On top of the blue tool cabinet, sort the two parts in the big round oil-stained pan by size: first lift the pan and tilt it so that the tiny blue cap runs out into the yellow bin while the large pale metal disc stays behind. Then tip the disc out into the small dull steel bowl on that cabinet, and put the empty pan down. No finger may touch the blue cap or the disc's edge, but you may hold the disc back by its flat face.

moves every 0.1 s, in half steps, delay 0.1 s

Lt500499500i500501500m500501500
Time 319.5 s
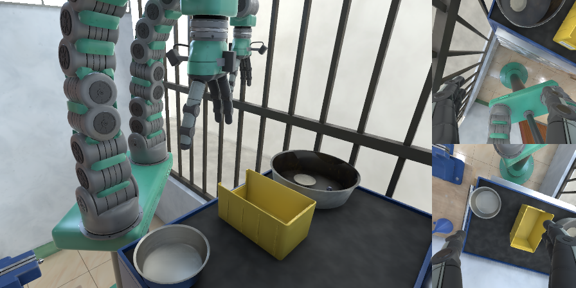C523 R498539360500600500543500590126t500425646i512574647m488574647e449470399 L522538468500600500457500410126t500575645i512426647m488426647e466472496

R508502501t500506500i500494500m500494500 Lt500494500i500506500m500506500
R518506504502500500500t500512500i500489500m500489500 Lt500488500i500512500m500512500
R535512511504498499500i500489500m500489500 Lt500488500i500512500m500512500
R557518515504496499500t500510499i500490499m500490499 Lt500490500i500511500m500511500
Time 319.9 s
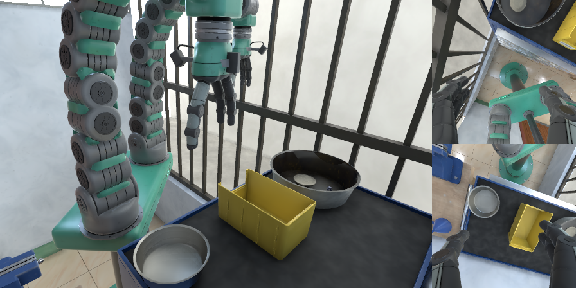C523 R501539361500600501543499590115t500433646i512565647m488565647e450470399 L522539468500600500457500410115t500567646i512435647m488435647e466472496

R576522520506496497500t500507500i500489500m500489500 Lt500493500i500511500m500511500
R588526523509494495500t500506500i500489500m500489500 Lt500495500i500511500m500511500
R593530526509494495500t500505500i500488500m500488500 Lt500495500i500511500m500511500
R595532528509494495500t500506500i500489500m500489500 Lt500494500i500511500m500511500
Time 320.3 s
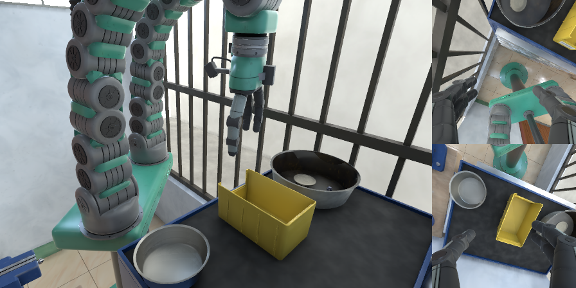C523 R515544365501600506540494591096t500442646i512554647m488554647e461473394 L522539468500600500457500410095t500558646i512446647m488446647e466472496

R593532528511494495500t500507500i500489500m500489500 Lt500493500i500511500m500511500
R593536526511494495500t500508500i500488500m500488500 Lt500492500i500511500m500511500
R593536528511492495500t500509500i500490500m500490500 Lt500491500i500510500m500510500
R591538528513492494500t500509500i500495500m500495500 Lt500491500i500505500m500505500
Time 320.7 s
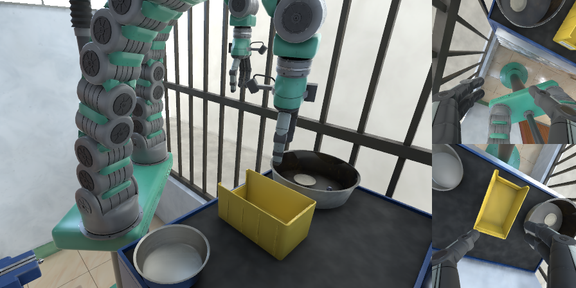C523 R539552372503599514535486593072t500450646i512540647m488540647e478478389 L522539468500600500457500410072t500550646i512460647m488460647e466472496

R589542528515492494500t500509500i500496500m500496500 Lt500491500i500504500m500504500
R587546527515492494500t500509500 Lt500491500
R585550527517490492500t500502500i500497500m500497500 Lt500499499i500504499m500504499
R581558527519488490500t500510498i500490498m500490498 Lt500490498i500510498m500510498
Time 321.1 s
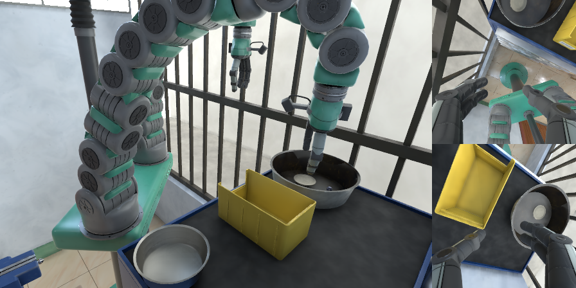C523 R558562379505597525528474593057t500461646i512535647m488535647e494487382 L522539468500600500457500410057t500539646i512465647m488465647e466472496

R563560524519488490500t500501500i500499500m500499500 Lt500499500i500501500m500501500
R542556519519490492500t500510498i500495499m500495499 Lt500490499i500504500m500504500
R523542513515492492500t500499501i500505501m500505501 Lt500501501i500495501m500495501
R509528505509494495500
